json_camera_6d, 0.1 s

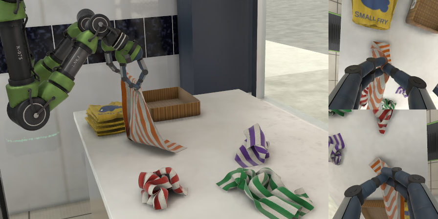R -90 -84 1426, 25 90 36, -96 29 -5, 0, tips 0 1 143, 12 4 143, -12 9 147. L -175 -159 1675, 25 90 35, 85 -38 36, 0, tips 0 7 145, 12 -4 146, -12 -5 147. Base. Camera 644, -5 -95 -30
{"right": {"position": [-0.090, -0.084, 1.426], "rotation": [0.144, 0.333, -0.932, -0.957, 0.286, -0.046], "gripper": 0.000, "thumb": [0.000, 0.001, 0.143], "index": [0.012, 0.004, 0.143], "middle": [-0.012, 0.009, 0.147]}, "left": {"position": [-0.175, -0.159, 1.675], "rotation": [-0.461, -0.210, 0.862, 0.852, -0.376, 0.364], "gripper": 0.000, "thumb": [0.000, 0.007, 0.145], "index": [0.012, -0.004, 0.146], "middle": [-0.012, -0.005, 0.147]}, "base": [0.000, 0.000, 0.000]}

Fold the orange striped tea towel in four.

{"right": {"position": [-0.092, -0.116, 1.415], "rotation": [0.144, 0.333, -0.932, -0.957, 0.286, -0.046], "gripper": 0.001, "thumb": [0.000, 0.019, 0.131], "index": [0.012, -0.005, 0.139], "middle": [-0.012, -0.012, 0.137]}, "left": {"position": [-0.177, -0.191, 1.664], "rotation": [-0.460, -0.210, 0.863, 0.852, -0.377, 0.362], "gripper": 0.000, "thumb": [0.000, -0.016, 0.131], "index": [0.012, 0.014, 0.136], "middle": [-0.012, 0.014, 0.137]}, "base": [0.000, 0.000, 0.000]}
